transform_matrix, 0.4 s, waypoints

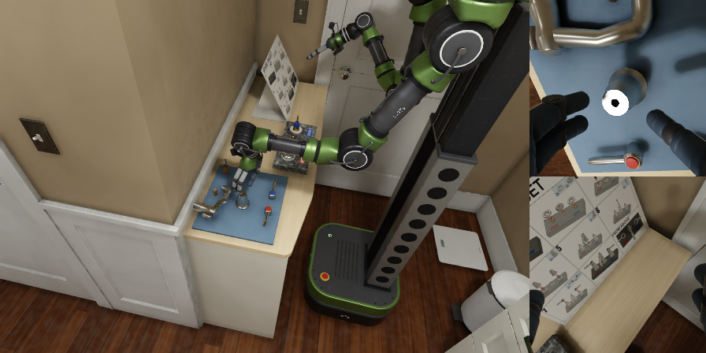R 390 -466 317, 46 -45 -77, -71 -71 0, 126, tips 0 -75 146, 12 74 147, -12 74 147. L 559 242 100, 12 26 -96, -38 -88 -29, 50, tips 0 34 145, 12 -33 147, -12 -33 147. Base. Camera 333 1028 988, 13 -69 -71, -97 -24 5
right matrix: 0.543 -0.706 0.456 0.390 -0.541 -0.709 -0.453 -0.466 0.643 -0.001 -0.766 0.317; gripper: 0.126; thumb: 0.000 -0.075 0.146; index: 0.012 0.074 0.147; middle: -0.012 0.074 0.147
left matrix: 0.917 -0.381 0.115 0.559 -0.398 -0.879 0.265 0.242 0.001 -0.289 -0.957 0.100; gripper: 0.050; thumb: 0.000 0.034 0.145; index: 0.012 -0.033 0.147; middle: -0.012 -0.033 0.147
base: 0.000 0.000 0.000

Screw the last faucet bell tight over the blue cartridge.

right matrix: 0.543 -0.706 0.456 0.390 -0.540 -0.709 -0.454 -0.466 0.643 0.000 -0.766 0.317
left matrix: 0.918 -0.381 0.115 0.563 -0.398 -0.879 0.265 0.251 0.001 -0.289 -0.957 0.044; middle: -0.012 -0.034 0.147
